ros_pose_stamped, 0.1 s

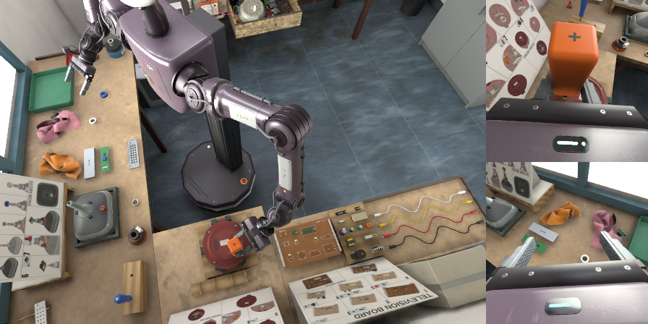R 346 -438 305, 82 7 -57, 9 -100 0, 110. L 293 574 250, 80 -20 -57, -24 -97 0, 42. Base. Camera 339 710 1255, -26 -33 -91, -73 69 -3
right_pose: {position: {x: 0.3462, y: -0.4383, z: 0.3054}, orientation: {x: -0.886, y: -0.040, z: -0.462, w: 0.020}}
right_gripper: {position: 0.1100}
left_pose: {position: {x: 0.2927, y: 0.5743, z: 0.2499}, orientation: {x: 0.879, y: -0.105, z: 0.461, w: 0.057}}
left_gripper: {position: 0.0418}
base: {forward: 0.0000, left: 0.0000, turn_left: 0.000}

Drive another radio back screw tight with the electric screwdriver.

right_pose: {position: {x: 0.3465, y: -0.4385, z: 0.3051}, orientation: {x: -0.886, y: -0.039, z: -0.462, w: 0.020}}
left_pose: {position: {x: 0.2746, y: 0.5823, z: 0.2321}, orientation: {x: 0.878, y: -0.111, z: 0.462, w: 0.059}}
left_gripper: {position: 0.0318}
